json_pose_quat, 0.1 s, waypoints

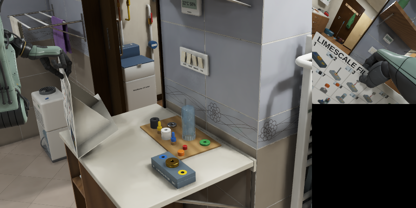R 357 394 298, 35 -5 -93, 93 -13 36, 0, tips 20 46 148, 31 65 149, 8 64 150, -14 51 68. Base. Camera 6 -1056 753, 43 81 -39, 87 -49 -7
{"arm": {"position": [0.357, 0.394, 0.298], "rotation": [0.137, 0.741, 0.647, 0.119], "gripper": 0.000, "thumb": [0.020, 0.046, 0.148], "index": [0.031, 0.065, 0.149], "middle": [0.008, 0.064, 0.150], "ring": [-0.014, 0.051, 0.068]}, "base": [0.000, 0.000, 0.000]}

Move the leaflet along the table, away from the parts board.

{"arm": {"position": [0.365, 0.418, 0.283], "rotation": [0.133, 0.736, 0.653, 0.121], "thumb": [0.020, 0.059, 0.144], "index": [0.029, 0.060, 0.148], "middle": [0.008, 0.057, 0.146]}, "base": [0.001, 0.000, 0.000]}
